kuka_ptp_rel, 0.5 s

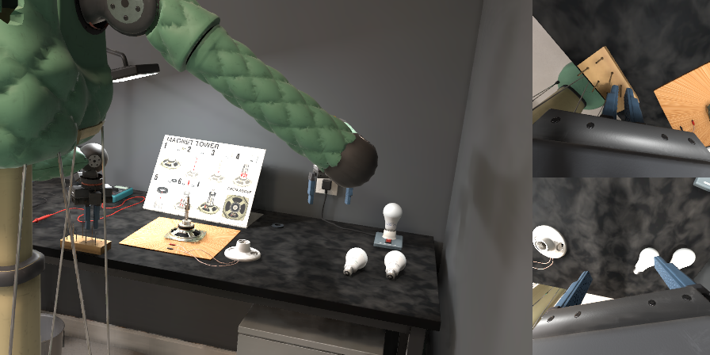R joints 13 57 -17 94 57 -90 -15, 672 -611 200, 0 0 -100, 47 -88 0, 110. L joints 7 28 -48 116 24 -99 97, 475 80 70, 0 0 -100, 69 -72 0, 13. Torso joints 931. Base. Camera -1024 -777 659, 95 21 -23, 23 -97 8

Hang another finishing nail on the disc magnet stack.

L: PTP_REL {A1 -0.13, A2 0.10, A3 0.07, A4 0.08, A5 -0.01, A6 0.34, A7 -0.06}
L: GRIP(0.0)
